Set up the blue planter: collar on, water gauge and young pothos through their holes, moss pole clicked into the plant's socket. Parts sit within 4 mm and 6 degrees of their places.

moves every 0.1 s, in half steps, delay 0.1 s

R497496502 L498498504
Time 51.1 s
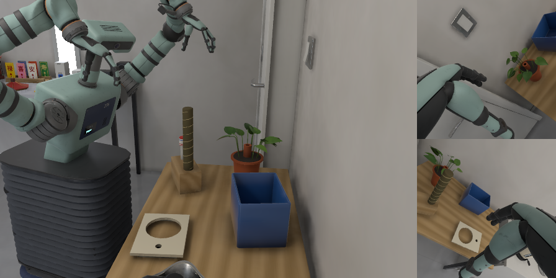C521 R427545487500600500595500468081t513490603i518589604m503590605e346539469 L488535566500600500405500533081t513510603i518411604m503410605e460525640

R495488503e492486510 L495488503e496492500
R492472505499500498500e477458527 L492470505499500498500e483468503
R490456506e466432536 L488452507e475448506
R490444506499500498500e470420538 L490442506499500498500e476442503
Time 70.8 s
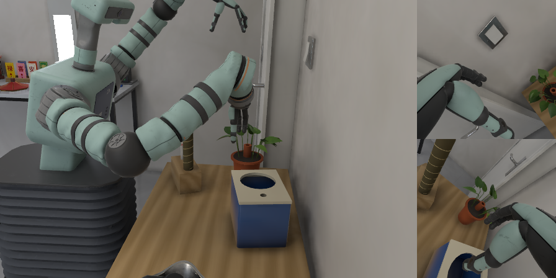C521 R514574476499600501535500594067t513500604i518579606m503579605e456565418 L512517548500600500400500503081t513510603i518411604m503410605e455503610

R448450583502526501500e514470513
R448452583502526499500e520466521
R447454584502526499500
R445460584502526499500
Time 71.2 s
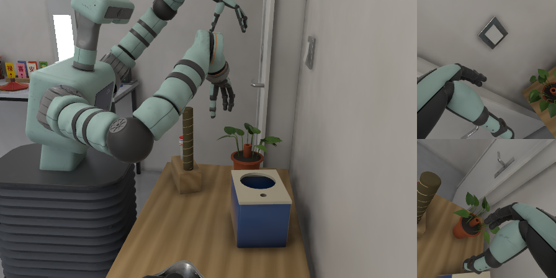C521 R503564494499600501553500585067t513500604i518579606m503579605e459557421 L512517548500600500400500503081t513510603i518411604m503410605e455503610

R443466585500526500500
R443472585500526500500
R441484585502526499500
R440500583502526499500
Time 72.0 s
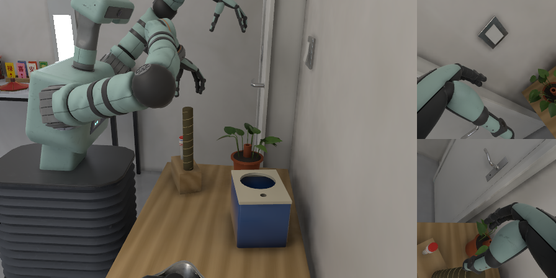C521 R479566528500600500582500557067t513500604i518579606m503579605e470537443 L512517549500600500400500503081t513510603i518411604m503410605e455503610

R481594522502528501500e523524539
R489594511502526501500e522536533
R493580504500522500500
R494560502500516500500
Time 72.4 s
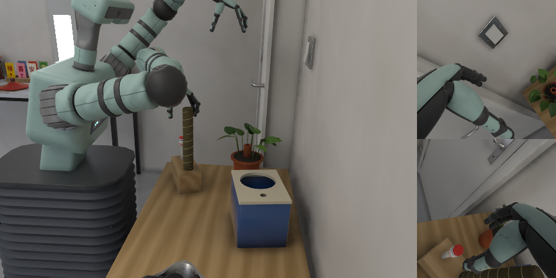C521 R476587532500600500592500540067t513500604i518579606m503579605e474542451 L512517549500600500400500503081t513510603i518411604m503410605e455503610

R496532501500508500500
hold
hold
hold
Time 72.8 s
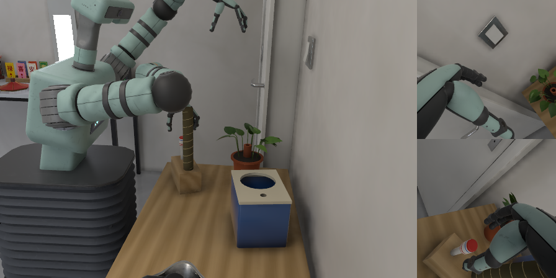C521 R476593532500600500594500535067t513500604i518579606m503579605e475544453 L512517549500600500400500503081t513510603i518411604m503410605e455503610

hold
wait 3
R497514497500502500500t500507500i500496500m500495500
R498532494t500512500i500490500m500489500
R499536496t500513500i500490500m500488500
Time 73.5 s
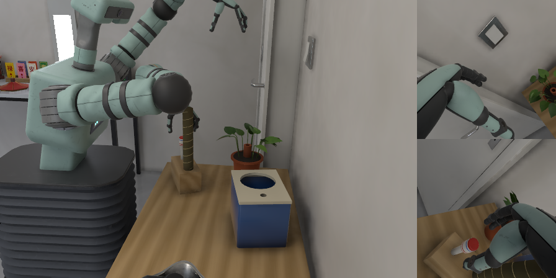C521 R476597532500600500594500534057t513505604i518575606m503574606e476547452 L512517549500600500400500503081t513510603i518411604m503410605e455503610

R498530499t500505500i500490500m500490500
R498524501t500504500i500496500
R498518501t500503500i500495500
Ri500498500
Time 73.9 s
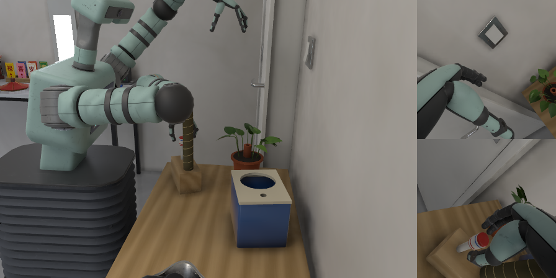C521 R476603532500600500594500534041t513512604i518567606m503565606e476551452 L512517549500600500400500503081t513510603i518411604m503410605e455503610

R496500499t500501500i500498500
Rt500501500i500498500m500499500
Ri500499500
Rt499502500i500496500m500497500
Rt500505500i500494500m500494500
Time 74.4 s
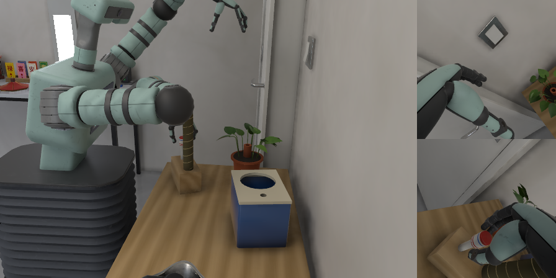C521 R476603531500600500594500534037t513514604i518564606m503564606e477552453 L512517549500600500400500503081t513510603i518411604m503410605e455503610

Ri500494500
Rt500504500i500493500m500494500
Rt500504500i500493500m500494500
Rt500504500i500493500m500494500
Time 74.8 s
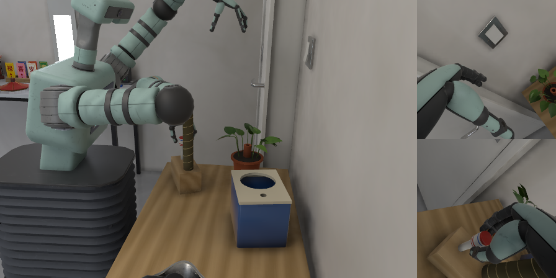C521 R476603531500600500594500534025t513519604i518556606m503557606e477552453 L512517549500600500400500503081t513510603i518411604m503410605e455503610

Rt500504500i500493500m500494500
Rt500504500i500498499m500494499
Rt500505500m500499499
Rt500504499i500494498m500499499
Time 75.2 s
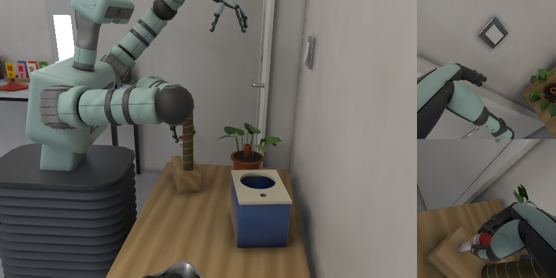C521 R476603532500600500594500534017t513522605i518552606m503552606e477552453 L512517549500600500400500503081t513510603i518411604m503410605e455503610

Rt500507498i500491498m500497499
hold
R498492501t500508498m500496499
R498466501
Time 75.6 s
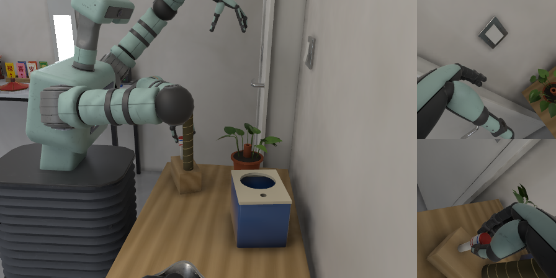C521 R476603531500600500594500534016t513522605i518550606m503551605e477552453 L512517549500600500400500503081t513510603i518411604m503410605e455503610

R498438501t501509498e493462496
R498418501t501510498e488448493
R498410499i499493498e484444488
R499402498500498500500e480446489
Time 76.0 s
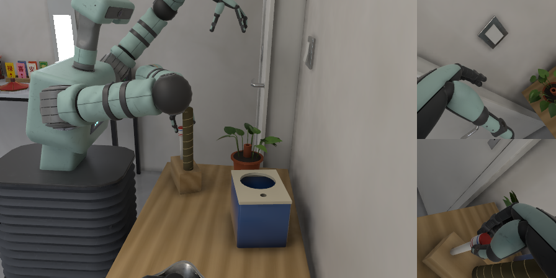C521 R476590532500600500594500534015t513522605i518550606m503551605e474540451 L512517549500600500400500503081t513510603i518411604m503410605e455503610

R505398496500494500500t502511497i499492497m501496498
R515394494500492500500t502512497i499491497
R526394489500492500500
R538402479500494500500m500497499
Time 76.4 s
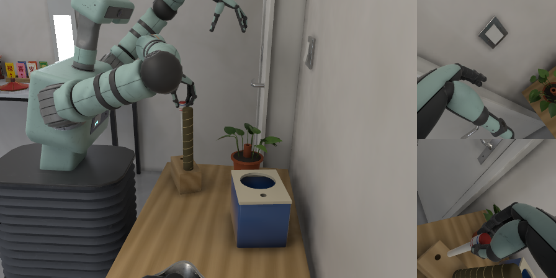C521 R479567530500600500592500538015t513522605i518549606m504551605e468529447 L512517549500600500400500503081t513510603i518411604m503410605e455503610

R550412469499494498500e487496475
R563426457499492498500e494516472
R572444447500492500500
R575460435499492498500
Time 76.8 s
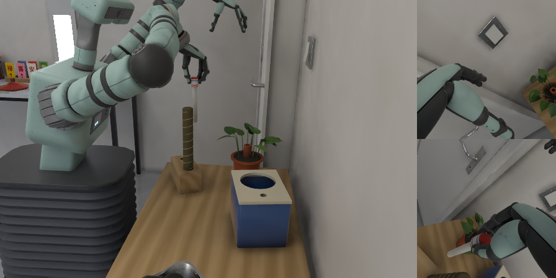C521 R491550523500600500590500543015t513522605i518550606m503551605e466530441 L512517549500600500400500503081t513510603i518411604m503410605e455503610

R574476430499492498500
R570488424499494498500
R569498418499494498500
R563508414498492499500
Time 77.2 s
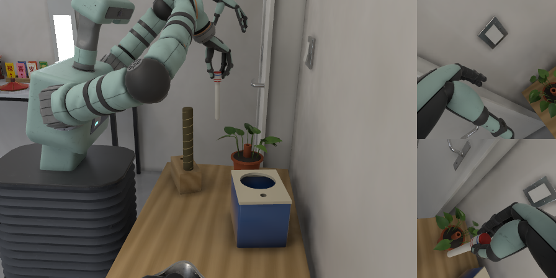C521 R508546507500600500587500549015t513522605i518549606m503551605e464538433 L512517548500600500400500503081t513510603i518411604m503410605e455503610

R558514411498492499500
R551518409499494498500e492546471
R545522408500494500500
R539528408498492501500
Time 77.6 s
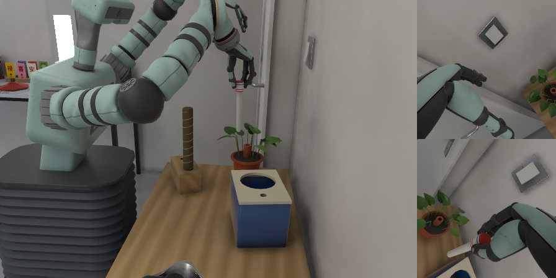C521 R521550487500600501584500554015t513522605i518549606m503551605e461547426 L512517548500600500400500503081t513510603i518411604m503410605e455503610

R534530405498492499500
R527532405499492498500
R521534405499492498500
R515538404498494499500
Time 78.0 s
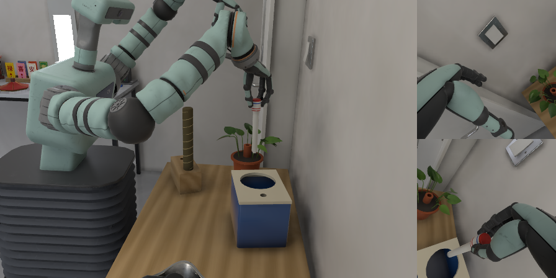C521 R528557465500600501581500559015t513522605i518549606m503551605e456554419 L512517548500600500400500503081t513510603i518411604m503410605e455503610

R510542408498494501500
R502540427498494501500
R498534449498496501500
R497518474
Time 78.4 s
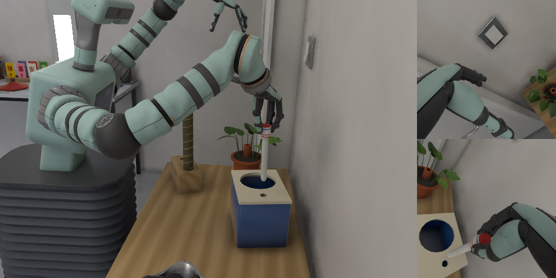C521 R530567447500600500578500563015t513522605i518549606m503551605e452559414 L512517548500600500400500503081t513510603i518411604m503410605e455503610

hold
hold
R497496503
R499498502
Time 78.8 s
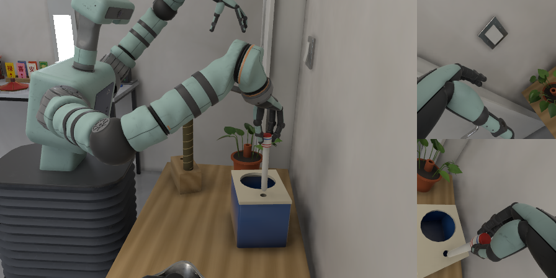C521 R530568445500600500578500563015t513522605i518549606m503551605e451559414 L512517548500600500400500503081t513510603i518411604m503410605e455503610

R500502506
R500506508501498502500
hold
R497498505502500501500
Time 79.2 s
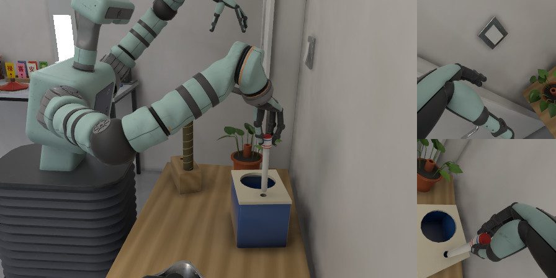C521 R531570445499600500577501563015t513522605i518549606m503551605e452560414 L512517548500600500400500503081t513510603i518411604m503410605e455503610

R497496503
hold
hold
hold
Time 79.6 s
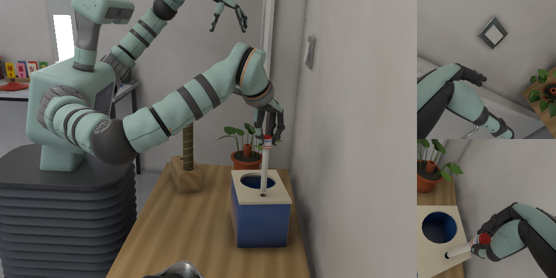C521 R531570446498600501577501563015t513522605i518549606m503551605e452560414 L512517548500600500400500503081t513510603i518411604m503410605e455503610

hold
R497496505
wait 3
R498500501
R499504498498500501500
